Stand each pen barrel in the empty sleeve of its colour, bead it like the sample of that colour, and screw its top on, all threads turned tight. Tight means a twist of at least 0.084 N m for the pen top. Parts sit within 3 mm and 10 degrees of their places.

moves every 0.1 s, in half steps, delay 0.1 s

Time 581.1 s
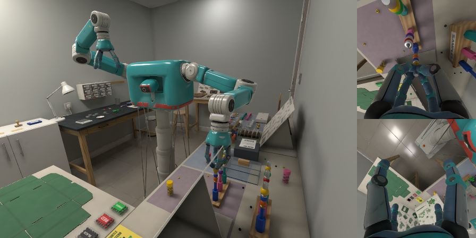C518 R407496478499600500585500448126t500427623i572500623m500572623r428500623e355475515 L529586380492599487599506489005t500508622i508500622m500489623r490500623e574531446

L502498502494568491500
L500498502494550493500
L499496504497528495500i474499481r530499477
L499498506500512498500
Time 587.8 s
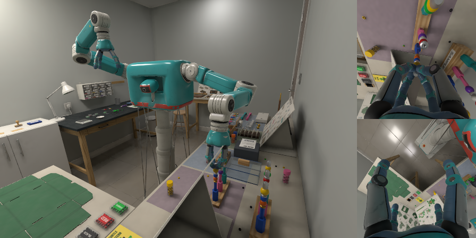C518 R407496478499600500585500448126t500427623i572500623m500572623r428500623e355476515 L529586380492599486590513541005t500507621i508500622m500489623r490500623e574533447

L500498502494556491500i472499479m499532475r531499476
L500496502494554491500i472499479m499532475r531499476
L501496504496554493500i473498479m499533474r531498476
L499496504496554493500i473498479m499533474r531498475
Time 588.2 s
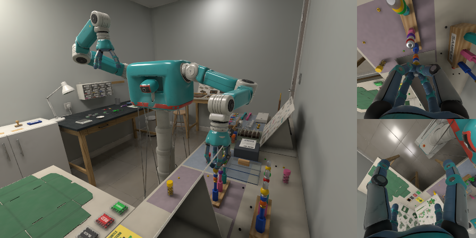C518 R407496478499600500585500448126t500427623i572500623m500572623r428500623e355476515 L529586380492599486600507495005t500507622i508500622m500489623r489500623e574531447

L499496504494556493500i473498479m499533474r531498475
L499496504494556493500i473498479m499532474r531498475
L499496504494554493500i473498479m498532474r532498475
L499496504496554493500t499483488i473498479m498532475r532498475
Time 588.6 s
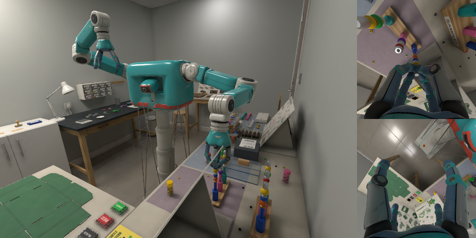C518 R407496478499600500585500448126t500427623i572500623m500572623r428500623e355476515 L529586380492599486589501455005t500508622i508500622m500489623r489500623e575529446

L499496504496556493500t499483488i473498480m498531476r532498475
L499496504494556493500t499482488i473498480m498531476r532498475
L499496506494554493500t499482488i473498480m498531476r532498475
L499496506494554491500t499482488i473498480m498531476r532498475
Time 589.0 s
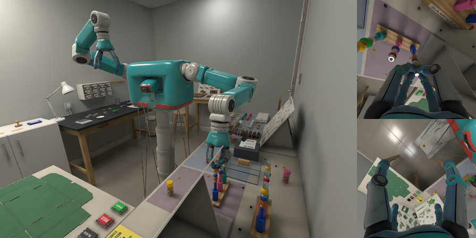C518 R407496478499600500585500448126t500427623i572500623m500572623r428500623e355476515 L529586380492599487563495422005t500508622i508500622m500489623r489500623e575527446

L499498506494556491500t499482487i473498480m498531476r532498474
L501498506494556493500t499481486i473498479m498530476r533498473
L501496506496556493500t499480486i473498479m498530477r532498473
L501498504496554493500t499480486i473498479m498529477r532498473
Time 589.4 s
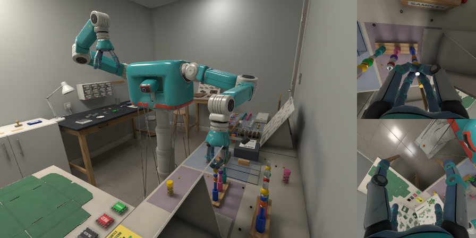C518 R407496478500600500585500448126t500427623i572500623m500572623r428500623e355476515 L529586380492599486530489405005t500510623i509500623m500491622r490500623e575526446

L501498504494554493500t499480486i473498479m498529478r532498474
L501496506494556493500t499480486i472498479m497529478r532498474
L501498506496556491500t499480486i472498479m497529478r532498474
L501498506496554491500t499480486i472498479m497529478r532498474
